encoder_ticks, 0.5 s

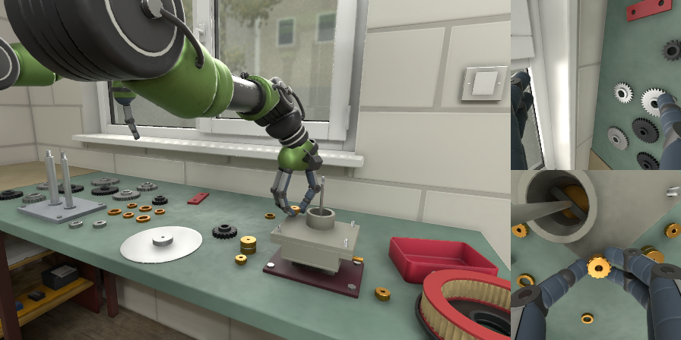R joints 2 -10 97 -29 -57 -130, 446 -279 108, 0 0 -100, -74 67 0, 16, tips 0 -16 145, 12 17 146, -12 17 146. L joints 5 2 112 -1 -111 -6, 563 260 288, 69 1 -72, -72 1 -69, 126, tips 0 75 145, 12 -74 147, -12 -74 147. Torso joints 823. Base. Camera -121 -441 315, 89 41 -21, 42 -91 2
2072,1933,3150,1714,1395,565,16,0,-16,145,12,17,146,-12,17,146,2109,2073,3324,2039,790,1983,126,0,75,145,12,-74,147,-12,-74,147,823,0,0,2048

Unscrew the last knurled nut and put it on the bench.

2108,1914,3175,1860,1479,297,1,0,-10,143,12,9,144,-12,13,145,2110,2073,3325,2039,790,1983,126,0,75,145,12,-74,147,-12,-74,147,823,0,0,2048
